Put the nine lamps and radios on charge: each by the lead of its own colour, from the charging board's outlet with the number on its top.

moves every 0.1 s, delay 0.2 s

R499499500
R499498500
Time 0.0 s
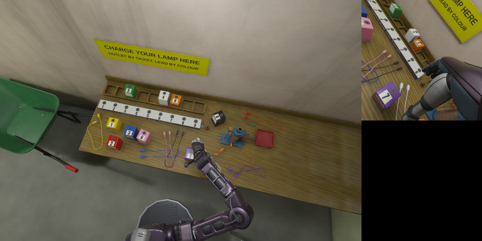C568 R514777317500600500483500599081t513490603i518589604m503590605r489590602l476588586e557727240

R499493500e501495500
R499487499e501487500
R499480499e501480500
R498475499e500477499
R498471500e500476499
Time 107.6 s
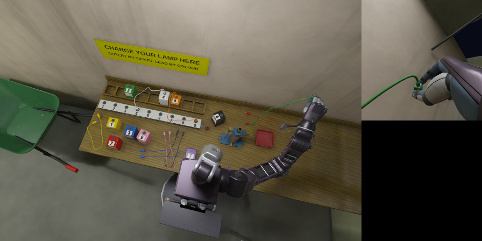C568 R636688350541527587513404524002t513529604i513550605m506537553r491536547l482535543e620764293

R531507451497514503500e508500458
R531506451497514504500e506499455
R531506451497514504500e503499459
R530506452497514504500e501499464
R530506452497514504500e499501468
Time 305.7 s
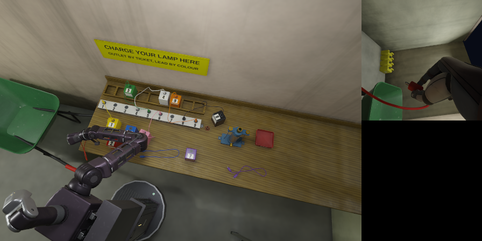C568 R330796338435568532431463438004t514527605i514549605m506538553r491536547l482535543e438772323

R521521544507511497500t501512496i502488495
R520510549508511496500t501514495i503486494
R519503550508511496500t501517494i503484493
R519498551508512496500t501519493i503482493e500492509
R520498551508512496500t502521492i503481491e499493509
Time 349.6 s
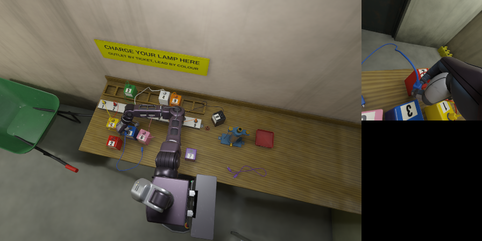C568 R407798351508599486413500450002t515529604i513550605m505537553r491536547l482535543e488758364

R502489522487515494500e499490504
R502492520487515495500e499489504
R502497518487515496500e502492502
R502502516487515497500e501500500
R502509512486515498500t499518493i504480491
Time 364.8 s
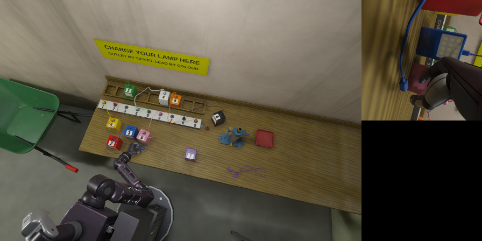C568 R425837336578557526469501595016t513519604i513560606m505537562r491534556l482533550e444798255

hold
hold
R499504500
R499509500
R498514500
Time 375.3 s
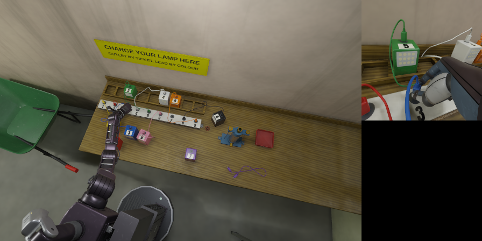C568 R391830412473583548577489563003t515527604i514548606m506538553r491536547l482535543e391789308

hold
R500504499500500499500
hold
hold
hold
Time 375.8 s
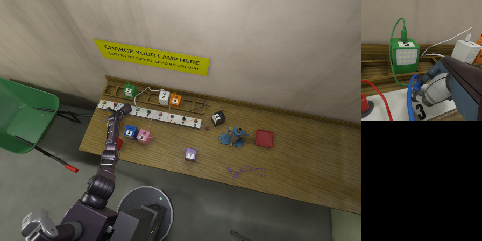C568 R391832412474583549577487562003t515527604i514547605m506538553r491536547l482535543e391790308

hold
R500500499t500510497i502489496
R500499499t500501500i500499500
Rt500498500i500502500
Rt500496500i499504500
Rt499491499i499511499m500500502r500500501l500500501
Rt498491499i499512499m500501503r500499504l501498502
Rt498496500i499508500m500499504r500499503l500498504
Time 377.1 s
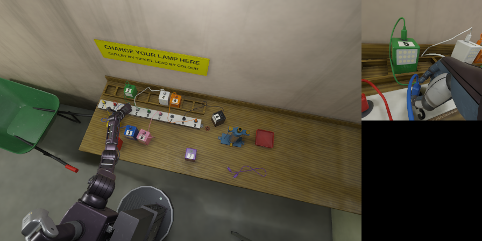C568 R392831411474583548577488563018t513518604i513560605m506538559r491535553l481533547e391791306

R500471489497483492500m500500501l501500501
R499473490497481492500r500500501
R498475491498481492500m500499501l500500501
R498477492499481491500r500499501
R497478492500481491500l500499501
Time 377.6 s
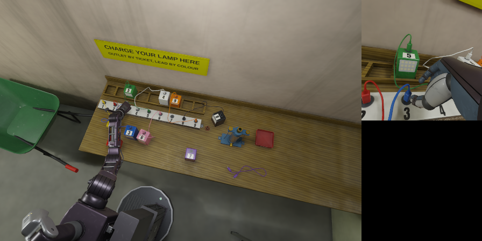C568 R392817406472588539557483580017t512519604i513560605m506537561r491535555l482534549e399795303

R497478492500481491500e529499504
R497479492500481491500
R497479493501481491500
R497480493502481492500
R496480492502481492500
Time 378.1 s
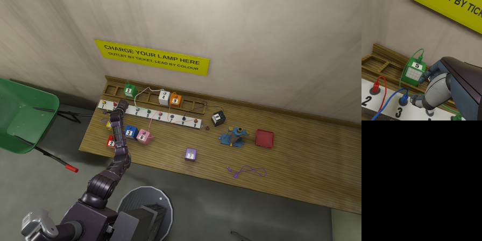C568 R391807402476592530525476594016t512519604i513560605m506536562r491534556l482533550e412795304

R496481491503482491500
R496481491504481491500
R496482491504481491500
R496482491504481492500
R496483490504482492500
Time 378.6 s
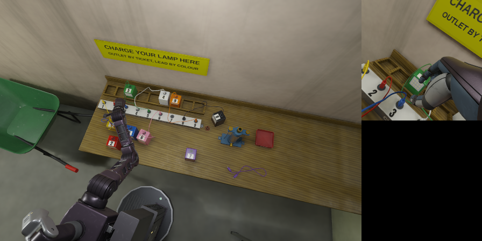C568 R390798398481594528490469595016t512519604i513560605m506536562r491534556l482533550e424792307

R496483489505482492500
R495484488505482492500
R495485488506482491500
R495487487506483491500
R494488486507483491500
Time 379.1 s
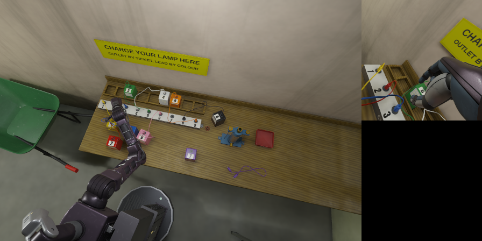C568 R388790393485594531457466584016t512519604i513560605m506536562r491534556l482533550e434787308

R493490485507483492500
R493492484507483492500
R493494483508483491500
R493496482509484490500
R493498481509484490500
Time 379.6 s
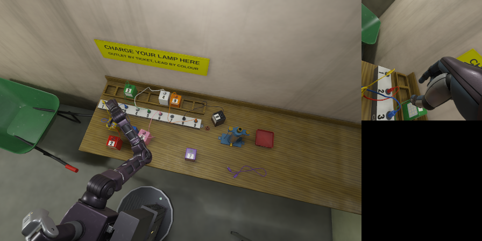C568 R386785386489591539430465563016t512519604i513560605m506536562r491534556l482533550e442783308

R492499481509484491500
R492500480510484491500
R492501480510484492500
R492501479510484493500
R492500480510483494500
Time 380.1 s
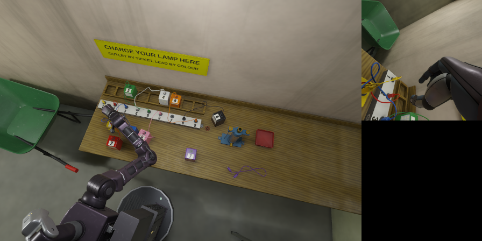C568 R382784377491584553410470532016t512519604i513560605m506536562r491534556l482533550e449781305

R492500480510483494500
R493500480510483495500
R493501480510483496500
R493501480510482497500
R493501480510482498500
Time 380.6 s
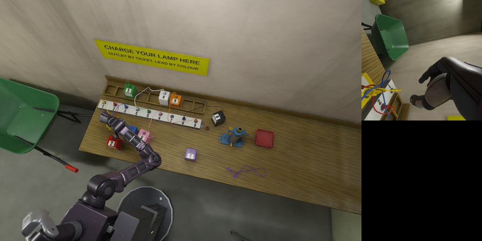C568 R379784367481575563403476500016t512519604i513560605m506536562r491534556l482533550e456778301

R493500480509481498500
R493500481509481498500
R493501482509481498500
R493502482509481498500e505496498
R493502482508481497500
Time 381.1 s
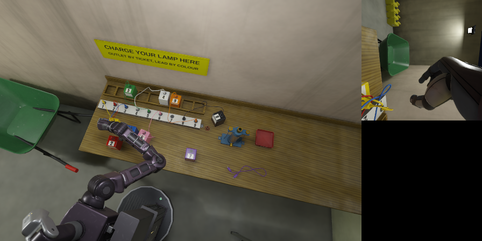C568 R376784359464566566407481469016t512519604i513560605m506536562r491534556l482533550e462774298

R493503482508481496500
R493503483509482495500
R493504484509482494500
R494504484509482494500
R494504485509483493500
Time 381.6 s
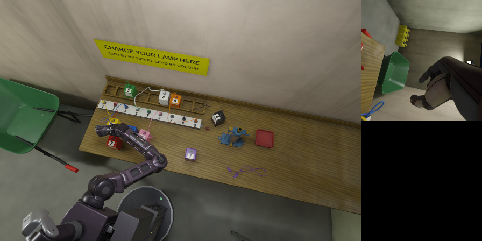C568 R373785350448559561421493440016t512519604i513560605m506536562r491534556l482533550e463772299

R494505486510483493500
R494505486511484492500
R494506487511485491500
R495506488512485491500
R495506488512485492500
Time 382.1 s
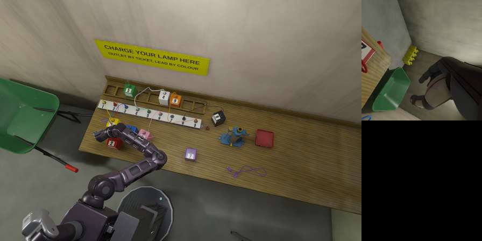C568 R370787342437556554444516419016t512519604i513560605m506536562r491534556l482533550e463769303

R495506488513485493500
R494507487513486493500
R495506488512487494500
R496505490511489495500
R497503493507492497500
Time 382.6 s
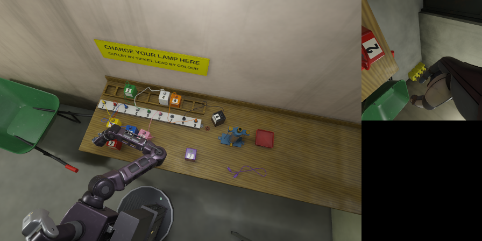C568 R368790337431553550466538414016t512519604i513560605m506536562r491534556l482533550e462765307

hold
hold
hold
hold
hold
R498500500
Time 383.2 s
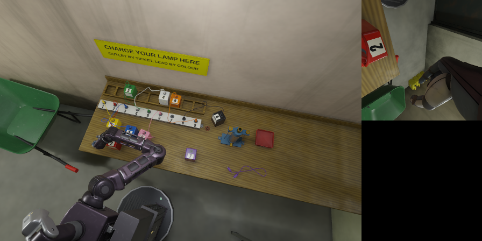C568 R367791335429551548475546415016t512519604i513560605m506536562r491534556l482533550e462764308

hold
R498501500501500500500
hold
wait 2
B499499498
B495495492
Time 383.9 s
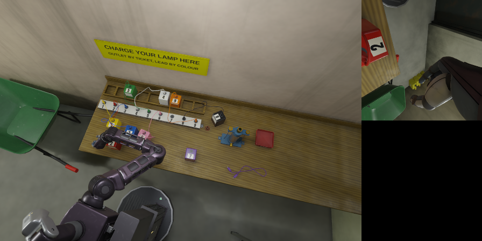C568 R367792335429550549475547415016t512519604i513560605m506536562r491534556l482533550e462764308

B489488482
B483482472
B478477462
R502499499 B472472453
B467466445
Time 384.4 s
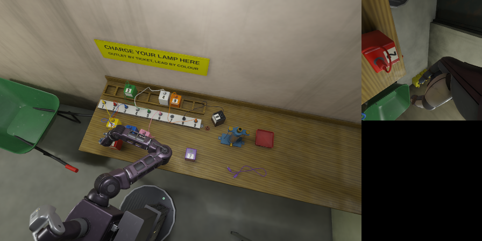C568 R384792342433551554469547417016t512519604i513560605m506536562r491534556l482533550e477764308

R501499497500500500500 B462462438
B458459432
B454456426
R501499498 B453454423
B450453419
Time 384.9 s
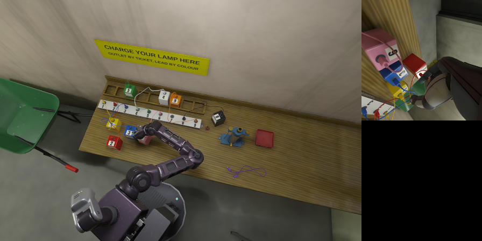C568 R440792355447551568451546426016t512519604i513560605m506536562r491534556l482533550e523764300

B448451415
B448451416
B448451417
B449452419
B451453420
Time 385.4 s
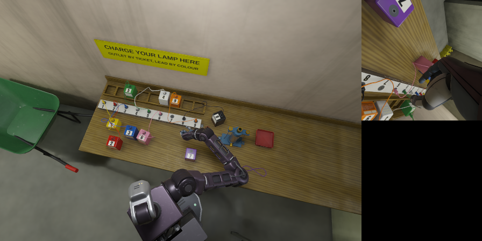C568 R514792351469551581431546445016t512519604i513560605m506536562r491534556l482533550e577764274

B454455424
B457457429
B460461435
B464465441
B469470449
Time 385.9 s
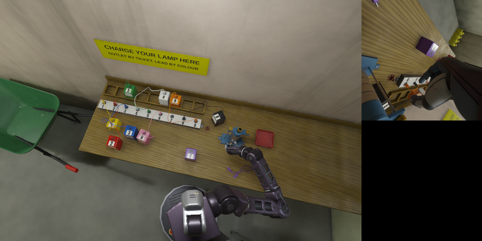C568 R577792329492551586419546465016t512519604i513560605m506536562r491534555l482533550e617764239

B475474458
B481480467
B486485476
B492491486
hold
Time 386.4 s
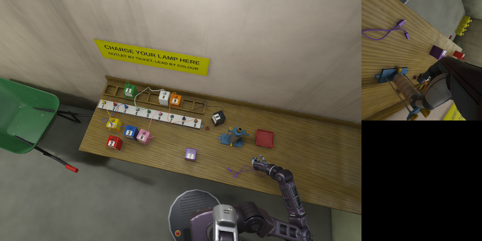C568 R607792310504550586414546477016t512519604i513560605m506536562r491534555l482533550e634764216

hold
hold
hold
hold
hold
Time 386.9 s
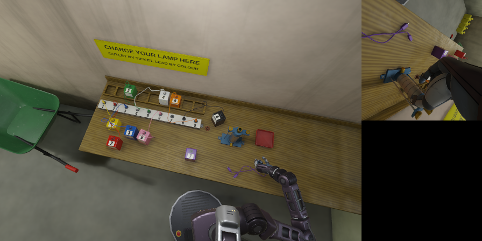C568 R609792310505551586414547478016t512519604i513560605m506536562r491534556l482533550e634764214

hold
hold
R492508499499498502500
R486518497498496505500
R478529496496493509500
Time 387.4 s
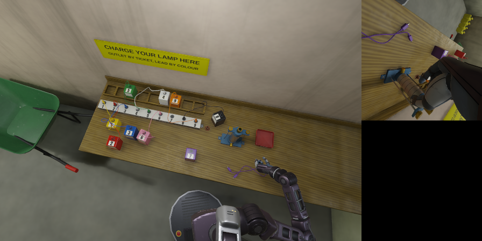C568 R608792309504551586414546477016t512519604i513560605m506536562r491534555l482533550e634764214

R473535495494491511500
R470539494493490512500
R469540494493490511500
R469539494493490511500
R469540494492489511500
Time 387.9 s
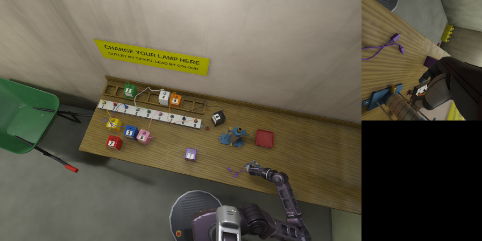C568 R595810306483558580412528461016t512519604i513560605m506536562r491534555l482533550e632770217

R470540494491489510500
R471539494491490509500
R474536495492491508500
R478531496494493507500
R485525497496495504500
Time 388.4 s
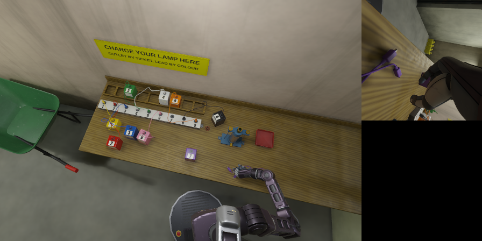C568 R580829302460563566417506444016t512519604i513560605m506536562r491534555l482533550e626781226

R491518498497497502500
R496510499
hold
R499500500500500500500
hold
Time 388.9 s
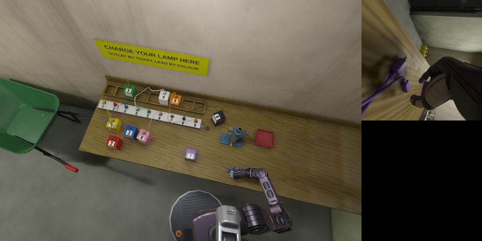C568 R576837301454564561420500440016t512519604i513560605m506536562r491534555l482533550e622785229

hold
R499505500
R499510500500499500500
R499514501
R499514501500499500500
R499511500
R499507500
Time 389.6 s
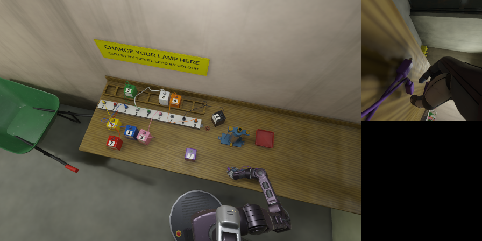C568 R576842301453564561421500439016t512519604i513560605m506536562r491534555l482533550e620787230

hold
hold
hold
Rt500504500i500494500
hold
Rt500504500i500494500
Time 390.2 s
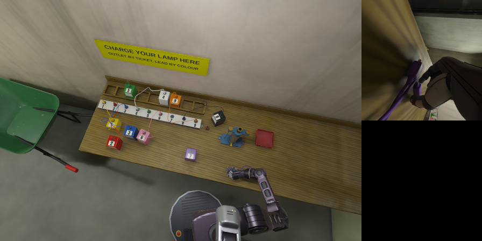C568 R576844301453564561421500438015t512520604i513559606m506536562r491534555l482533550e619788231

Rt500504500i500494500
Ri500494500
Rt500503500i501494500
Rt500504500i501494500
Rt500502500i501495499
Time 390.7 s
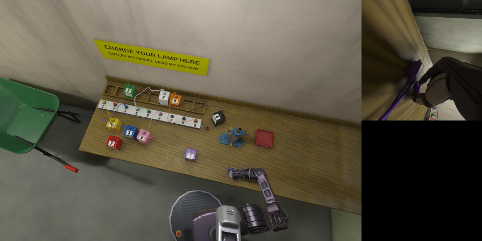C568 R576844301453564561421500439006t513525604i513550606m506536562r491534555l482533550e619788231

Rt501510497i502488495m500500499r500500498l501500498
Rt502518493i503482491m500500497
Rt503521492i504481491r500500497
Rt502522492i502480491m500500497l501500498
Rt504520493m500500497r500500498
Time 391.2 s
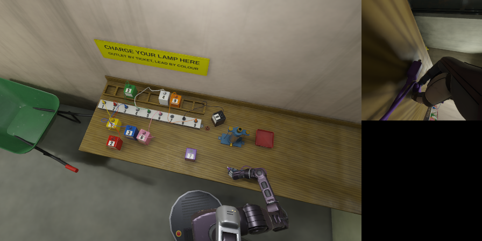C568 R576844301453564561421500439003t512527604i517547605m506536560r491534554l482533549e619788231

Rr500500498l501500498
R499500500m500500497r500500498l500500498
R499499500
R497491502498502499500m500500497r500500498l500500498
R494483505496505497500
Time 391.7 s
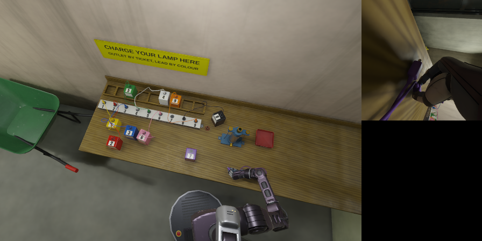C568 R576844301453564561421500439003t512527604i515547606m506537556r492533551l482533546e619788231

R489479509493509495500
R484479512491513494500t505520492m500501499r500501498l500501499
R482480514489514494500
R481481515488515494500
R482484516488515495500
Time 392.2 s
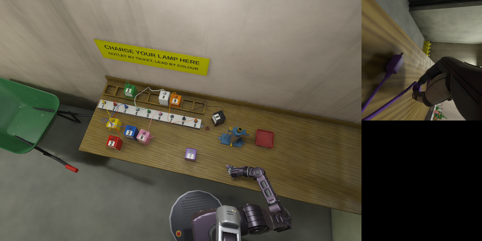C568 R572836305466573559413500450003t513527604i515547606m506537553r492534549l482533544e623785232

R482485515488516496500
R482485515487516497500
R482485515487515497500
R482486516487516498500
R483487516487516498500
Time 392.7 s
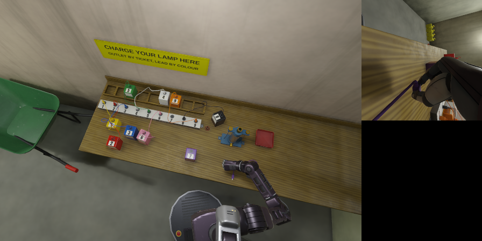C568 R564829312487586548403500474003t513527604i515548606m506538553r492534548l482534544e620787242

R483487516487516499500e489504528
R483486515487515500500e493499531
R483487515486515500500e495496532
R483487515486515501500e493495531
R483488515487515502500e493494530
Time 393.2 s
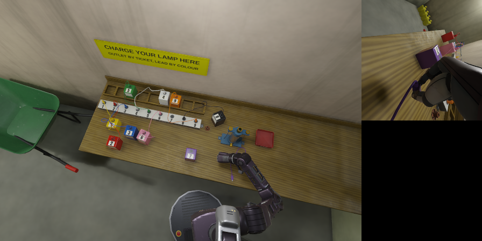C568 R555822319501596527400500502003t513527604i515548606m506538553r492534548l482534544e615788256

R483488514487515503500e493494527
R482489513487516503500e492494526
R482490512487516504500e492493524
R481491510488515504500e492493521
R482492509488515505500t505520492r500501499l500501499e493494519
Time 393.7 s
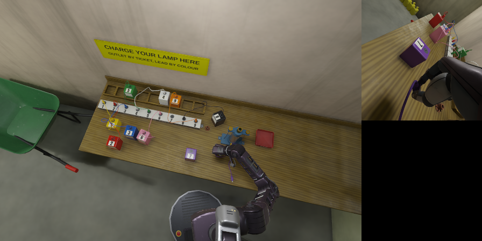C568 R548817325502600507403500526003t513527604i515548606m506538553r492534548l482534544e611785269

R481492508488515506500e493494517
R480493508489515507500e494495515
R480494506489515507500e494495512
R479495504489516507500e494497510
R479496503490516508500e491501506
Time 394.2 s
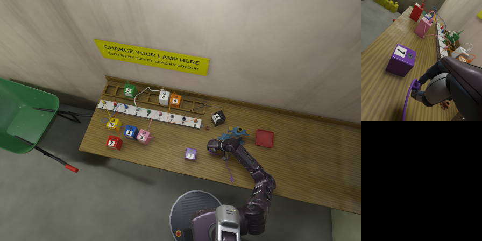C568 R539813329492599487413499550003t515527604i515548606m506538553r492535547l482535543e607783278

R478497502490515508500
R478498501490515509500
R478498500491515510500
R478499499492515510500t501519493r500501500
R477500499492515510500
